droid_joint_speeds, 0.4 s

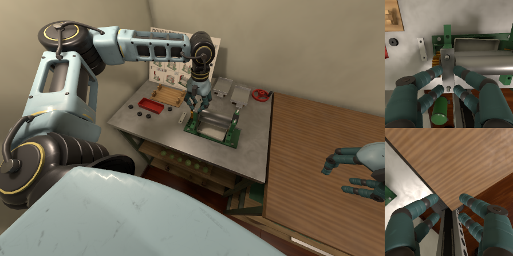R joints 89 73 -74 127 -81 102 -5, 371 -265 214, 0 0 -100, -51 -86 0, 32, tips 19 -24 131, 19 24 131, -19 24 131, -19 -25 131. L joints 107 49 -105 107 -80 86 -30, 458 195 164, -1 1 -100, 7 -100 -1, 15, tips 19 14 131, 19 -17 131, -19 -16 131, -19 16 131. Torso joints 710. Base. Head 29 56. Camera 116 33 558, 49 27 -83, 48 -88 0

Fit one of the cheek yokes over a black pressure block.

[0.00, 0.00, 0.00, 0.00, 0.00, 0.00, 0.00, 0.71, 0.000, 0.000, 0.000, 0.000, 0.000, 0.000, 0.000, 0.000, 0.000, 0.000, 0.000, 0.000, -0.02, -0.01, -0.01, -0.01, -0.02, -0.02, 0.00, 1.00, 0.000, 0.002, 0.004, 0.000, 0.000, 0.000, 0.000, 0.000, 0.000, 0.000, -0.003, -0.001, 0.000, 0.000, 0.000, 0.000, 0.00, 0.00]
